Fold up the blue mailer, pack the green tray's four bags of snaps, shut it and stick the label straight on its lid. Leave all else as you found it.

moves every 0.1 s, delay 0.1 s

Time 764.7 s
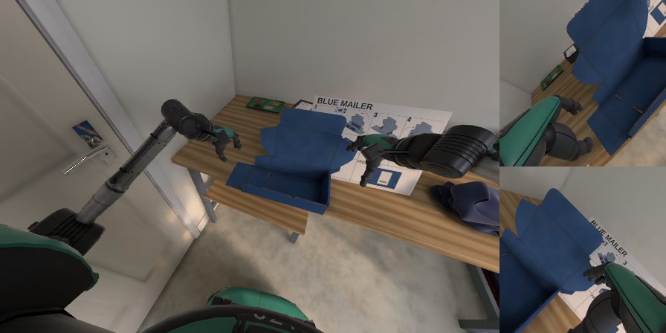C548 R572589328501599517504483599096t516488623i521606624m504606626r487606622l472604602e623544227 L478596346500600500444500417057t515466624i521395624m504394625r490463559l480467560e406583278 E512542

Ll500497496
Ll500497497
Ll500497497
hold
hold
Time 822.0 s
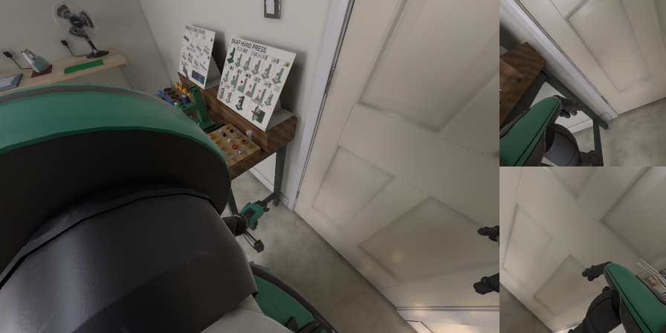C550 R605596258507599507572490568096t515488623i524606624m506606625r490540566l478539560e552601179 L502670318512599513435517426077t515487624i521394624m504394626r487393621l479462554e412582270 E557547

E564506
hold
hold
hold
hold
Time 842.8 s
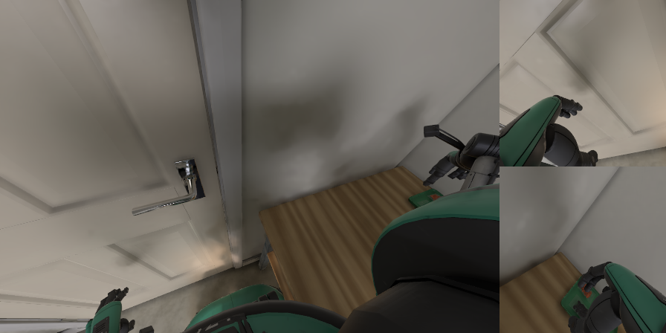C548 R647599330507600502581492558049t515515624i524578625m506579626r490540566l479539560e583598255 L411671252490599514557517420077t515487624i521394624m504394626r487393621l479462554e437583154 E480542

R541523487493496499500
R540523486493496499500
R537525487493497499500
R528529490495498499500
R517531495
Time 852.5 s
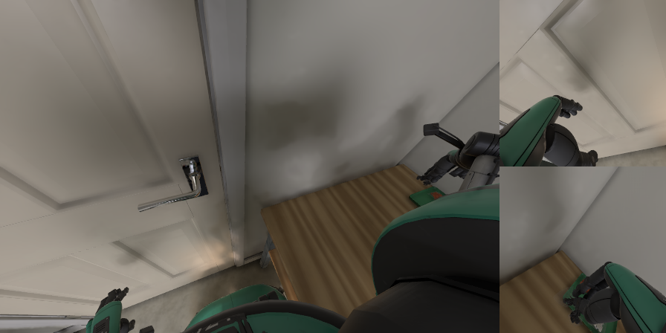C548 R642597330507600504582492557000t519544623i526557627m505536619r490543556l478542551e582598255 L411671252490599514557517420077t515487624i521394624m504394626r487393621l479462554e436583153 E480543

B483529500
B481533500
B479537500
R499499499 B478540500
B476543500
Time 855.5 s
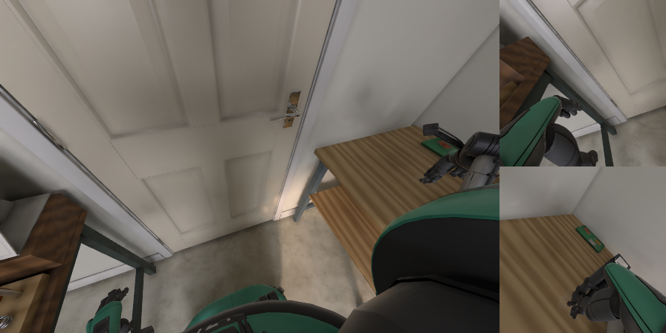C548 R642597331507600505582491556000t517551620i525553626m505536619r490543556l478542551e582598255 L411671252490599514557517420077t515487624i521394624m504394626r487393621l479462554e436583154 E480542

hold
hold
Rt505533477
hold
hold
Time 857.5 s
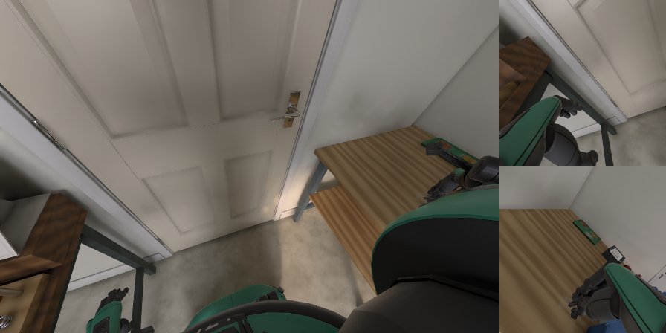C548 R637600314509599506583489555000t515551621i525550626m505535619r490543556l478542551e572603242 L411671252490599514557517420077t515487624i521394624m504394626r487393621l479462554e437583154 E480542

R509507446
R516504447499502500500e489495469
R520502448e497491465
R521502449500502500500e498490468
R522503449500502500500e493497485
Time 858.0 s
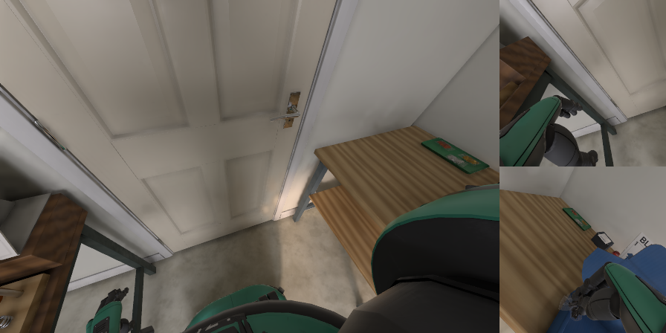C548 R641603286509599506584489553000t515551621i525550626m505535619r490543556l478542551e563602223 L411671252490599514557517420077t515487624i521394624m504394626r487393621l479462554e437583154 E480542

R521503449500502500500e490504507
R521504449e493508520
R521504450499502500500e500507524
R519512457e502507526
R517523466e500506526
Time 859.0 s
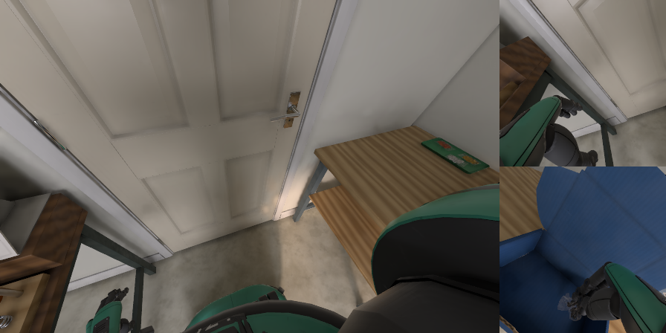C548 R660620249509599505586490549000t516551621i525551626m505535619r490543556l478542551e559606236 L411671252490598514557517420077t515487624i521394624m504394626r487393621l479462554e437583154 E480542

R501520501e495501509
R500514501e497501510
R500506501
hold
R500500500
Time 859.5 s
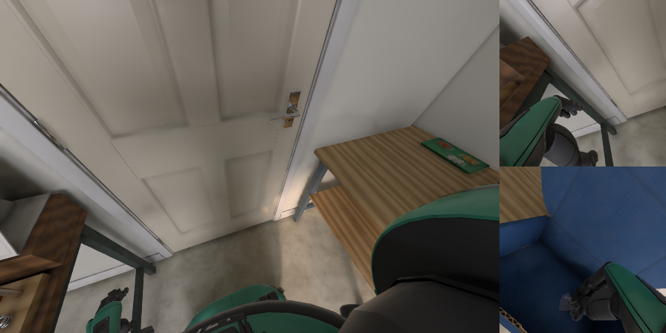C548 R660628249509599505587490549000t515551621i525550626m505535619r490543556l478542551e557606241 L411671252490599514557517420077t515487624i521394624m504394626r487393621l479462554e437583154 E480542

hold
hold
hold
R500500500
hold
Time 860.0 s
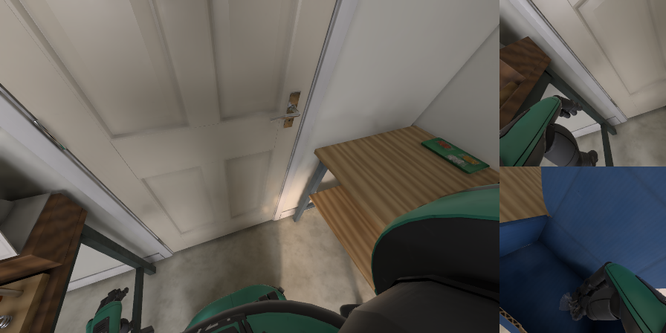C548 R660628249509599505587490549000t515551621i525551626m505535619r490543556l478542551e557606241 L411671252490599514557517420077t515487624i521394624m504394626r487393621l479462554e437583154 E480542

hold
hold
hold
hold
hold
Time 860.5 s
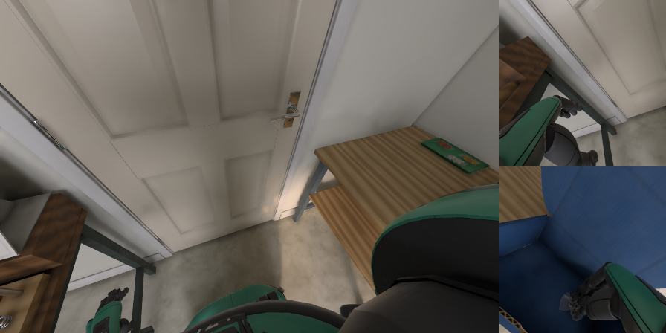C548 R660628249509599505587490549000t515551621i525551626m505535619r490543556l478542551e557606241 L411671252490599514557517420077t515487624i521394624m504394626r487393621l479462554e437583154 E480542

hold
hold
hold
hold
hold
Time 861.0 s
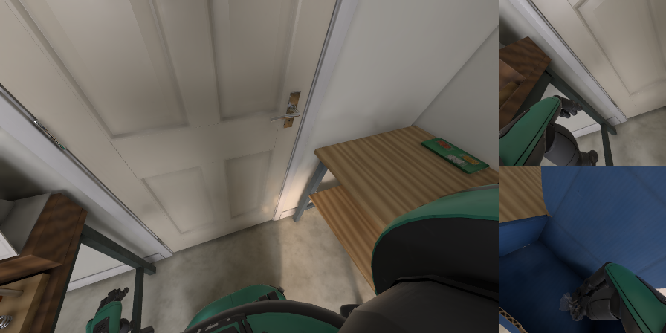C548 R660628249509599505587490549000t515551621i525551626m505535619r490543556l478542551e557606241 L411671252490599514557517420077t515487624i521394624m504394626r487393621l479462554e437583154 E480542

hold
hold
hold
hold
hold
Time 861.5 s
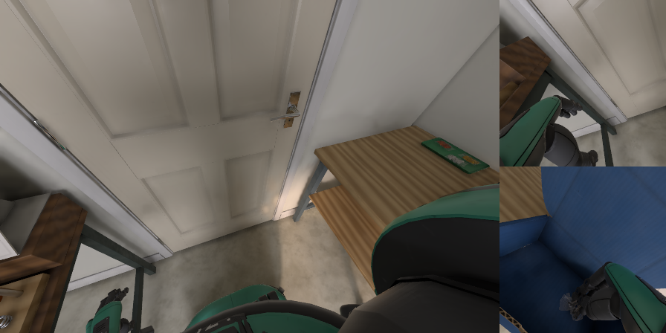C548 R660628249509599505587490549000t516551621i526551626m505535619r490543556l478542551e557606241 L411671252490599514557517420077t515487624i521394624m504394626r487393621l479462554e437583154 E480542

hold
hold
hold
hold
hold
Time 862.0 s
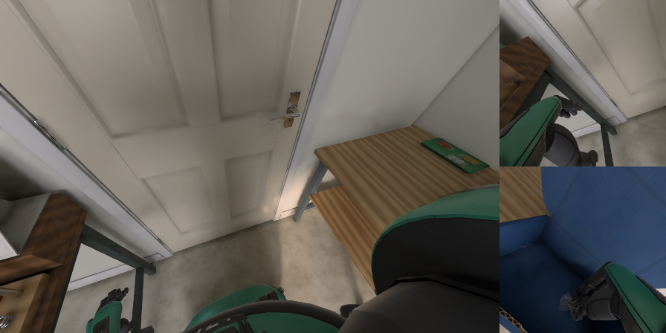C548 R660628249509599505587490549000t516551621i526551626m505535619r490543556l478542551e557606241 L411671252490599514557517420077t515487624i521394624m504394626r487393621l479462554e437583154 E480542

hold
hold
hold
hold
hold
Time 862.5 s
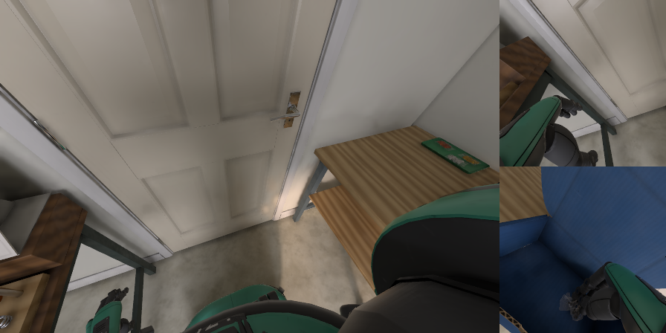C548 R660628249509599505587490549000t516551621i526551626m505535619r490543556l478542551e557606241 L411671252490599514557517420077t515487624i521394624m504394626r487393621l479462554e437583154 E480542

hold
hold
hold
hold
hold
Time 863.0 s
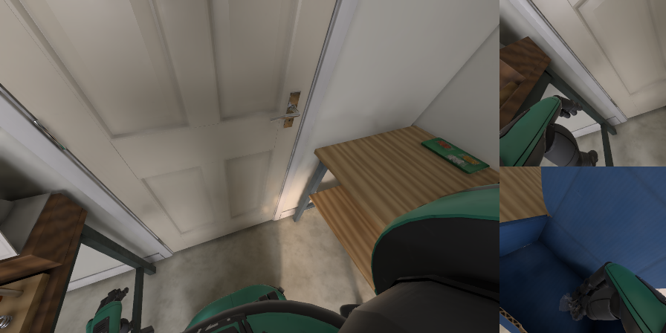C548 R660628249509599505587490549000t516552621i526552626m505535619r490543556l478542551e557606241 L411671252490599514557517420077t515487624i521394624m504394626r487393621l479462554e437583154 E480542

hold
hold
hold
hold
hold
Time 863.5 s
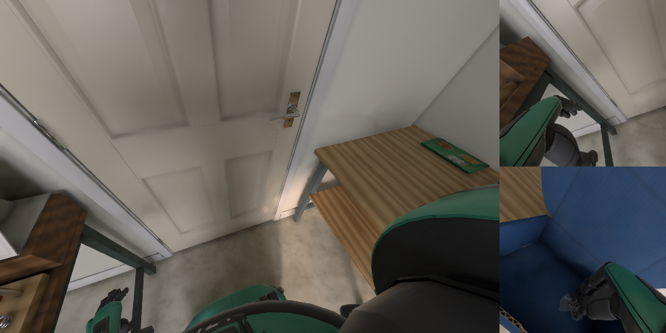C548 R660628249509599505587490549000t515552621i526551626m505535619r490543556l478542551e557606241 L411671252490599514557517420077t515487624i521394624m504394626r487393621l479462554e437583154 E480542

hold
hold
hold
hold
hold
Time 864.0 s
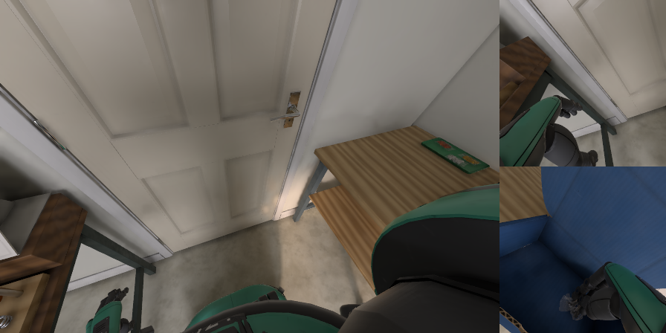C548 R660628249509599505587490549000t515552621i526551626m505535619r490543556l478542551e557606241 L411671252490599514557517420077t515487624i521394624m504394626r487393621l479462554e437583154 E480542

hold
hold
hold
R500503500t505527482i491478489m499497497r500500501l500499501
R500506500t502504495i497496497m501516505r500499502l501498502
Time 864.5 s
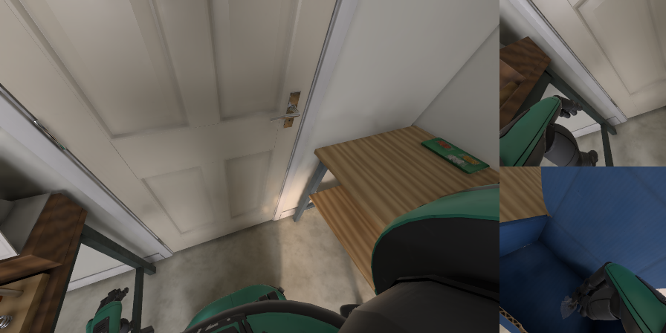C548 R660629249509599505587490549000t515552621i526551626m505533617r490543556l478542551e557606241 L411671252490599514557517420077t515487624i521394624m504394626r487393621l479462554e437583154 E480542

R500506500t500474504i500518501m502539510r500499505l500499504
Rt500462506i500527501m502539508r500498505l500499505
Rt501455506i499527500r500499504
R499496500t499455502i498520498m501526504
R499483499t500472497i498507499m500509500r500500502l501500502
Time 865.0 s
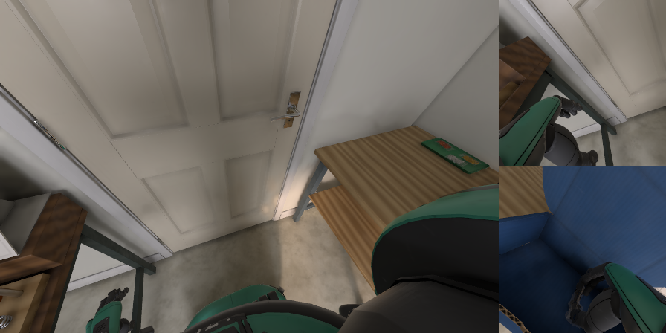C548 R660630249509599505587490549041t516518624i524576625m507573625r490541562l478540556e556606241 L411671252490599514557517420077t515487624i521394624m504394626r487393621l479462554e437583154 E480542

R498467499t499494499i500501500r500500502
R496456500t500509501r500500502
R493453503t500513502r500500502l500500501e513498499
R488456513500499500500t500509501e511499504
R484462525r500499501l500499501e506500508
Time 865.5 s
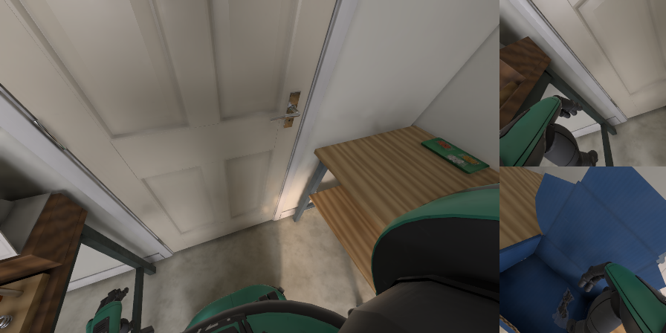C548 R658612250510599505587489549052t516512624i524579625m506579625r490541565l478540559e560606239 L411671252490598514557517420077t515487624i521394624m504394626r487393621l479462554e437583154 E480542

R480476538500498501500r500499501e497501513
R479489547
R479497552500498501500
R480498553500498500500
R480497553500498500500
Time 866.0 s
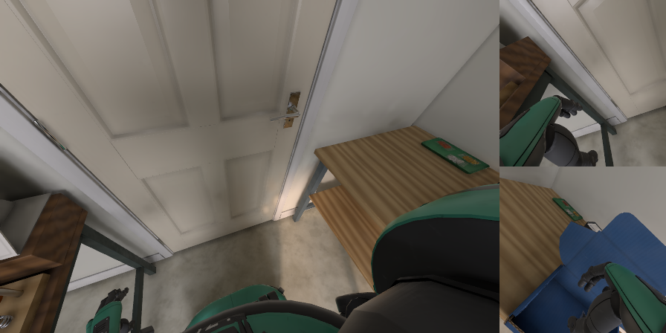C548 R647603272509599505585490551050t515514624i524579625m506579625r490540566l478539559e558606246 L411671252490599514557517420077t515487624i521394624m504394626r487393621l479462554e437583154 E480542

R480497553
R480497553501498500500
R482497554501498500500
R488496555500498501500
R495494556500498501500
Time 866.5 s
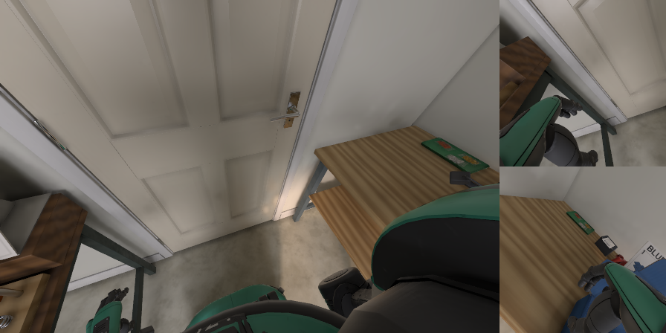C548 R637601299509599505584490553050t515514624i524579625m506579625r490540566l478539559e552606255 L411671252490599514557517420077t515487624i521394624m504394626r487393621l479462554e437583154 E480542

R505493555500498500500
R512492554500498500500
R518491553500498501500
R519491549500498501500
R513494531
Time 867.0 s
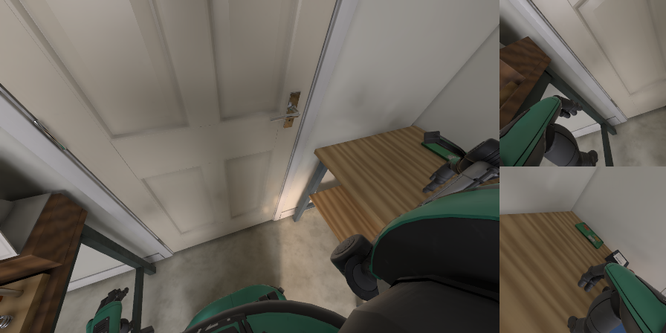C548 R642597327507600504582492556050t515514624i524579625m506579625r490540566l478539559e562601270 L411671252490599514557517420077t515487624i521394624m504394626r487393621l479462554e437583154 E480542

hold
hold
hold
hold
hold
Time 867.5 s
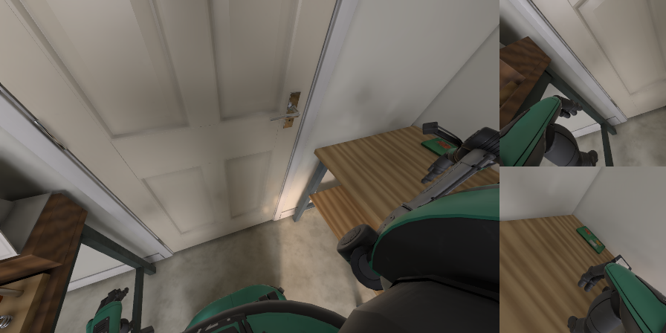C548 R644596333507600505582491557050t515514624i524579625m506579625r490540566l478539559e566598275 L411671252490599514557517420077t515487624i521394624m504394626r487393621l479462554e437583154 E480542

R501501501
hold
hold
hold
B501498500
B504493500
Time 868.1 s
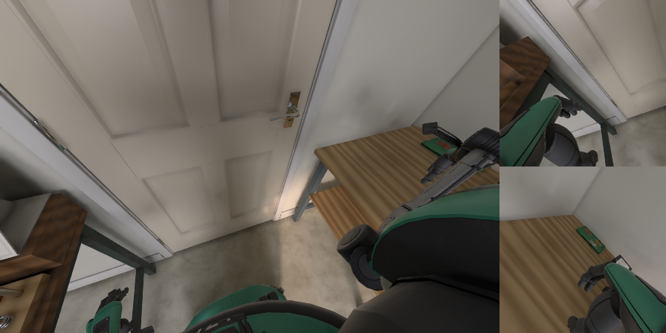C548 R644597333507600505582491557050t515514624i524579625m506579625r490540566l478539559e566598275 L411671252490599514557517420077t515487624i521394624m504394626r487393621l479462554e437583154 E480542

B509485500
B513477500
B518469500
B522462500
B526456500
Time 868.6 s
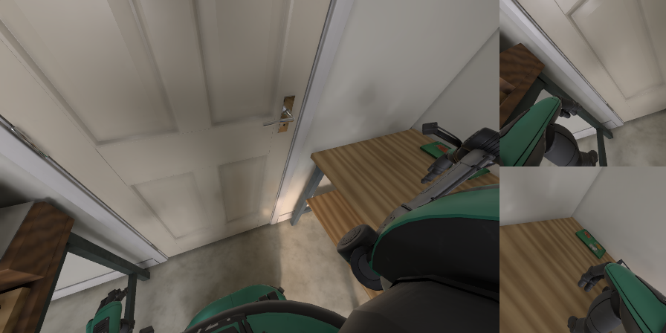C548 R644596333508600505582491557050t515514624i524579625m506579625r490540566l478539559e565599274 L411671252490598514557517420077t515487624i521394624m504394626r487393621l479462554e435583153 E480542

B529450500
B532445501
B534441501
B536439500
B537437500
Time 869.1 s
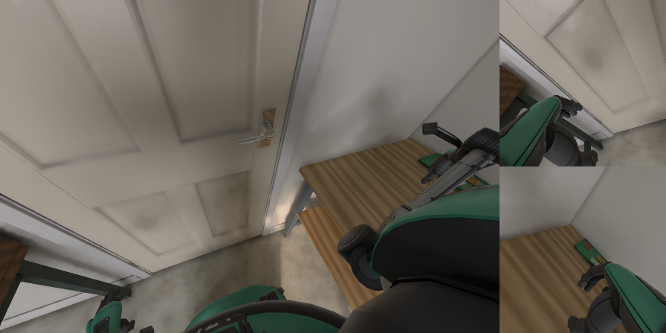C548 R644597333507600505582491557050t515514624i524579625m506579625r490540566l478539559e566598275 L411671252490598514557517420077t515487624i521394624m504394626r487393621l479462554e437583154 E480542

B537437500
B536437500
B535439500
B534442501
B531447501
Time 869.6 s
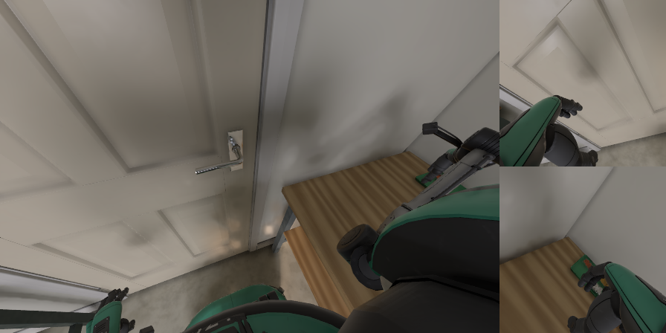C548 R644597333507600505582491557050t515514624i524579625m506579625r490540566l478539559e564598272 L411671252490599514557517420077t515487624i521394624m504394626r487393621l479462554e434583151 E480542

B528451500
B525457500
B522463500
B517471500
B512478500
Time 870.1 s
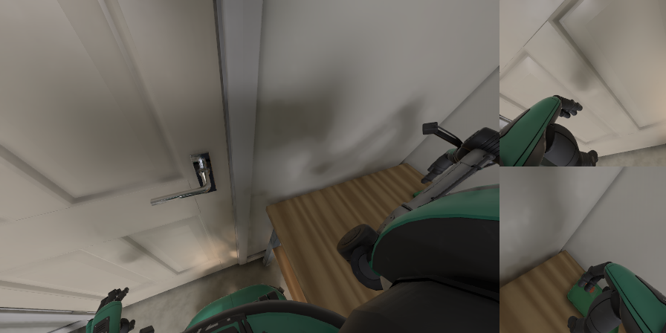C548 R644597333507600505582492557050t515514624i524579625m506579625r490540566l478539559e564598273 L411671252490599514557517420077t515487624i521394624m504394626r487393621l479462554e435583152 E480542

B508487500
hold
hold
R498498498
hold
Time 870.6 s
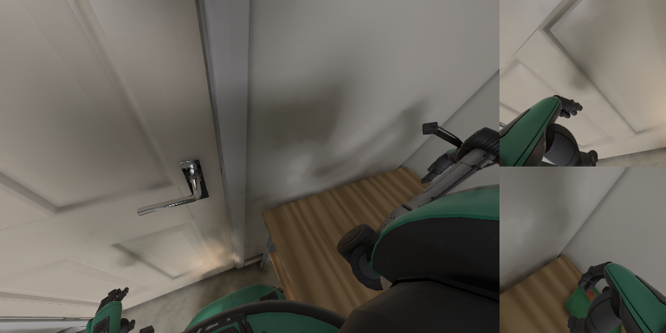C548 R644597333507600505582491557050t515514624i524579625m506579625r490540566l478539559e566598275 L411671252490599514557517420077t515487624i521394624m504394626r487393621l479462554e437583154 E480542

hold
hold
hold
hold
R515505486498499500500
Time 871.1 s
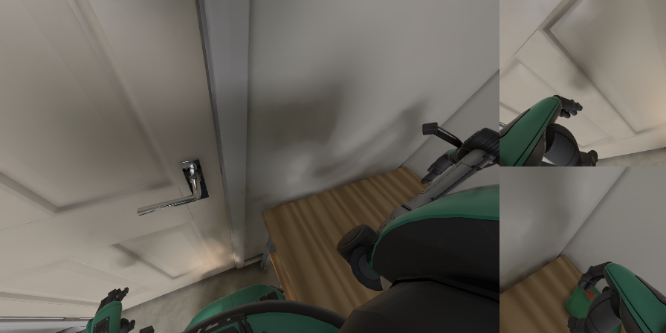C548 R644597333507600505582491557050t515514624i524579625m506579625r490540566l478539559e566599275 L411671252490599514557517420077t515487624i521394624m504394626r487393621l479462554e437583154 E480542

R530512472496498500500
R538516465495498500500
R538516465495497499500
R538514465495497499500
R537514466495498499500
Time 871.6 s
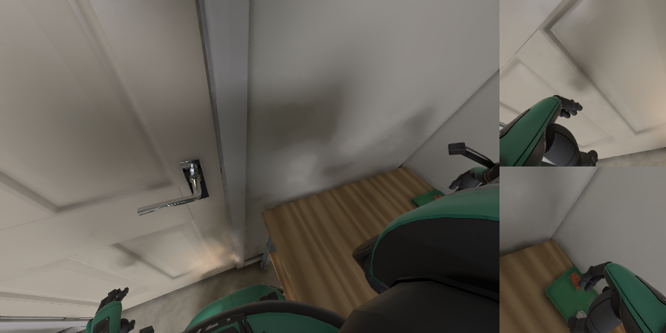C548 R660603318508600497580496560050t515514624i524579625m506579625r490540566l478539559e573598270 L411671252490598514557517420077t515487624i521394624m504394626r487393621l479462554e436583154 E480542

R537515466495498499500
R535518468495498499500
R528524476497498499500
R518530486498499499500
R508522495
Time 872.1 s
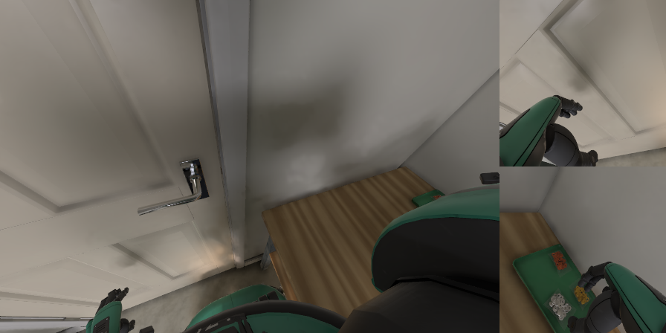C548 R677614303508599490577500564050t515514624i524579625m506579625r490540566l478539559e583596263 L411671252490598514557517420077t515487624i521394624m504394626r487393621l479462554e436583154 E480542

hold
hold
hold
R500500500
R500502500
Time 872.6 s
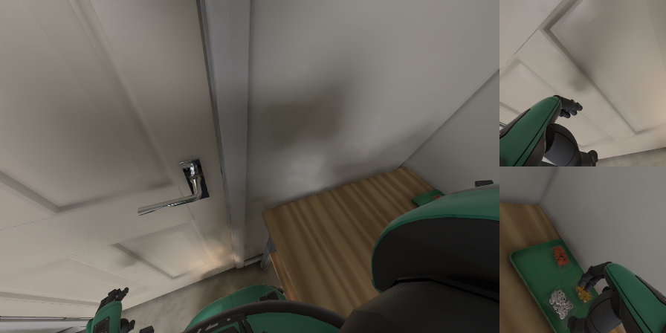C548 R679618302509599489577500564050t515514624i524579625m506579625r490540566l478539559e583597262 L411671252490599514557517420077t515487624i521394624m504394626r487393621l479462554e437583154 E480542

R501512500501500501500
R502523500502500502500
R503527500502500502500
R502524501
R501518500501500500500
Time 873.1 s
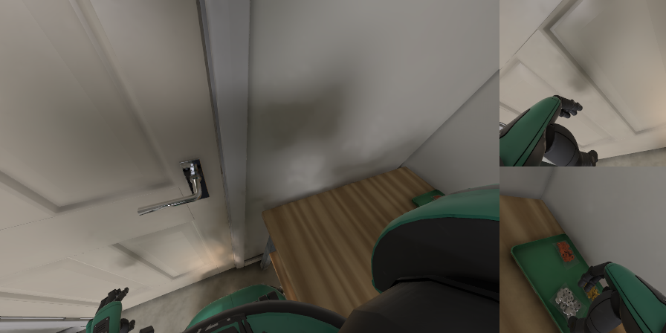C548 R679627302507599491577500564050t515514624i524579625m506579625r490540566l478539559e583597261 L411671252490599514557517420077t515487624i521394624m504394626r487393621l479462554e437583154 E480542

R500514500
R500508500
hold
hold
hold
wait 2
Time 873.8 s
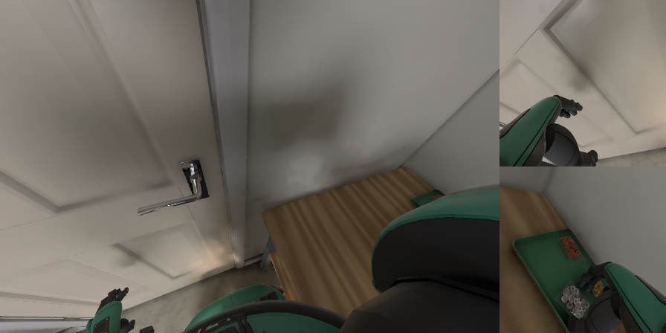C548 R680632302507599492577500564050t515514624i524579625m506579625r490540566l478539559e582598261 L411671252490599514557517420077t515487624i521394624m504394626r487393621l479462554e437583154 E480542

R500499500
hold
hold
R500499500
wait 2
Rt500505500i500495500m500495500
hold
Rm500495500
Rt500504500i500496500m500495500
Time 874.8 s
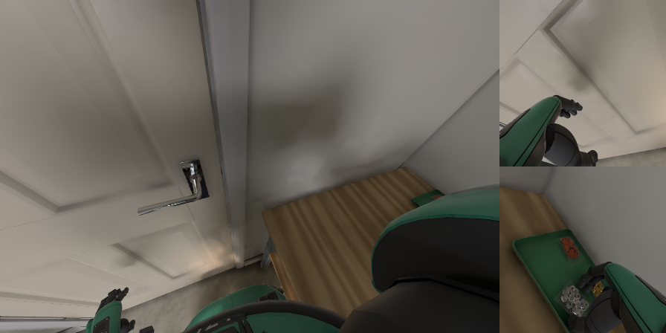C548 R680631302507599492577500564043t515517625i524575625m506575625r490540566l478539559e582598261 L411671252490599514557517420077t515487624i521394624m504394626r487393621l479462554e437583154 E480542

Rt500504500i500496500m500495500
Rt500504500i500496500m500495500
Rt500505500i500496500m500495500
Rt500505500i500496500m500495500
Rt500505500i500496500m500495500
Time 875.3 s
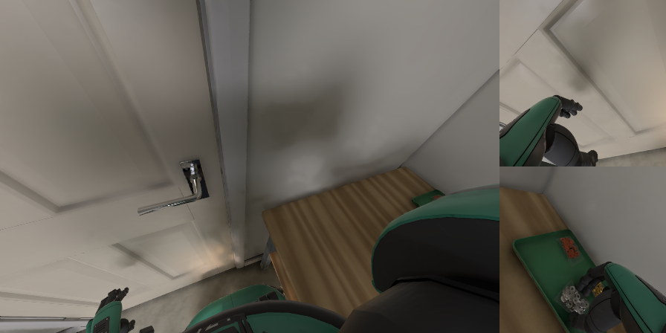C548 R680631302507599492577500564032t515522625i524570625m506568625r490540566l478539559e582598261 L411671252490599514557517420077t515487624i521394624m504394626r487393621l479462554e437583154 E480542

Rt500506500i500496500m500495500
Rt500506500i500496500m500495500
Rt500507499i499495500m500495500
Rt500507499i499495500m500494500
Rt500507500i500495500m500494500
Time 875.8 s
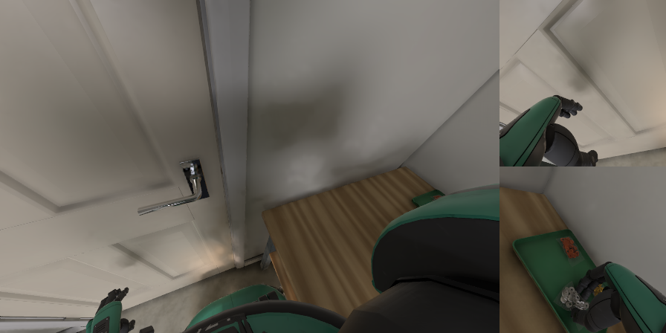C548 R680631302507599492577500564021t515528625i524565625m506562626r490540566l478539559e582598261 L411671252490599514557517420077t515487624i521394624m504394626r487393621l479462554e437583154 E480542

Ri500495500m500494500
Rt500506500i500494500m500493499
Rt500508499i500494500m500493499
Rt500509499i500493500m500493499
Rt500509499i500493499m500493499
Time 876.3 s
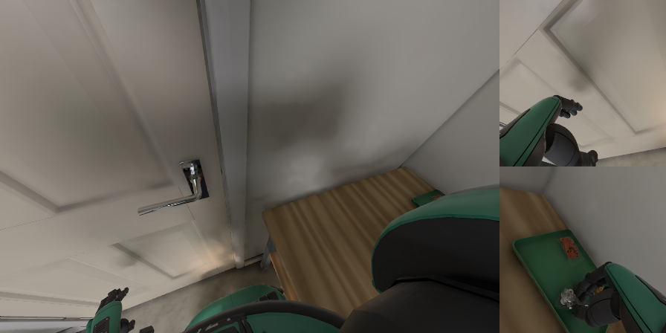C548 R680631302507599492577500564008t515533626i524558626m507554626r490540566l478539559e582598261 L411671252490599514557517420077t515487624i521394624m504394626r487393621l479462554e437583154 E480542

Rt500509499i499492499
Rt500504498i499492498
Rt502522492i497490496m498489494r500500499l501500499
Rt504539481i495483492m496481488r500500497l501500497
Rt507551469i493478487m495475482
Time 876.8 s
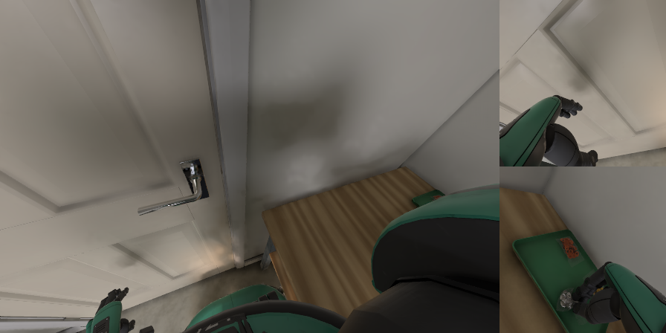C548 R680631302507599492577500564000t515536626i524550626m508550627r490540566l479539559e582598261 L411671252490599514557517420077t515487624i521394624m504394626r487393621l479462554e437583154 E480542

Rm495475483r500500497l501500497
Ri494476487r500500497l501500498
Rr500500497l500500498
Rt506550469i493477488r500500497l500500498
Rr500500497l500500498
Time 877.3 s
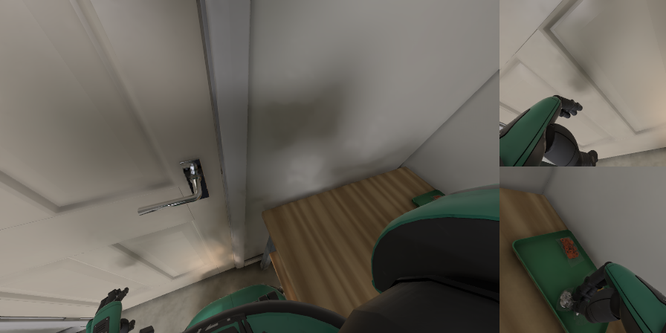C548 R680631302507599492577500564000t516537626i524551625m506549626r490540561l479539555e582597261 L411671252490599514557517420077t515487624i521394624m504394626r487393621l479462554e437583154 E480542

R499498500l500501498
R499492500r500501498
R500487500l500501499
R501483500l500501499
R500480500r499501499
